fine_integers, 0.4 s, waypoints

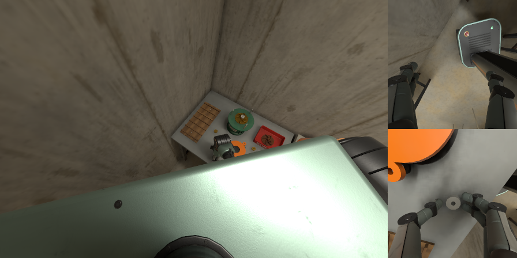R 300 -205 17, 0 0 -100, -92 39 0, 36, tips 0 -27 146, 12 26 146, -12 26 146. L 69 275 53, 0 0 -100, -27 -96 0, 126, tips 0 75 146, 12 -74 147, -12 -74 147. Base. Camera 110 -14 867, 42 -10 -90, -23 -97 0
29962,-20527,1672,-17375,26144,-29,3565,0,-2699,14562,1152,2574,14636,-1151,2579,14648,6949,27542,5330,-31117,4259,-3,12610,0,7497,14555,1151,-7362,14675,-1152,-7388,14679,0,0,0

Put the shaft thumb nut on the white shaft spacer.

29957,-20531,1589,-17366,26140,-37,1839,0,-1501,14562,1151,1468,14629,-1151,1375,14640,6920,27536,5328,-31106,4258,8,12610,0,7516,14544,1151,-7410,14652,-1152,-7399,14671,0,0,4
